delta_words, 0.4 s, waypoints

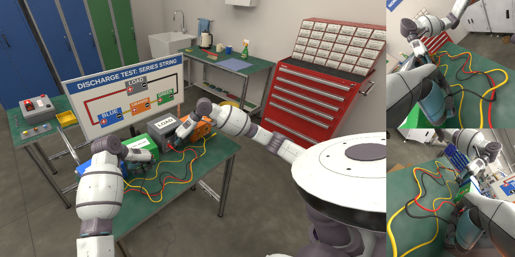R -58 727 811, -20 95 24, -77 0 -63, 0, tips 26 46 133, 29 69 136, 9 56 78. L -231 727 607, -6 99 10, -82 1 -58, 0, tips 24 -43 133, 27 -70 135, 9 -55 79. Base. Camera 1571, 1 61 79, 100 -1 0

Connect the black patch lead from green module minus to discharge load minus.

R up 1 tipaway 0t500517490i502482489m500500500 L left 3 up 2 near 1 tipnear 1 ccw 2 open 1t500496499i500504498m500500500 B500500500
